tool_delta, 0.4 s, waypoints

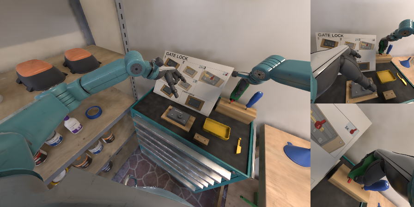R 456 385 449, 1 100 0, 57 -1 82, 36, tips 16 21 124, 24 72 125, 7 72 125. L 113 295 378, 65 68 -33, -46 0 -89, 71, tips 15 12 123, 15 -105 124, 6 -44 75. Base. Camera 542, 0 73 69, 100 0 0

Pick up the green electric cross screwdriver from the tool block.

R500500459500500500485t502526492i498486497m499485495 L500500500500500500486t500490502i500509502m500500501 B500500500
